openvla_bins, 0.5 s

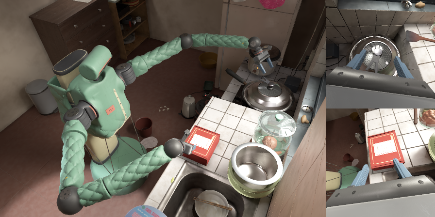R 132 194 1365, 41 3 91, 86 30 -40, 70. L 740 -280 1789, 51 85 11, -76 51 -40, 80. Base. Camera 1537, -7 -69 -72

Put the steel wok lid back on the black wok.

128 128 128 128 128 128 162 122 114 121 128 128 128 185 128 128 128
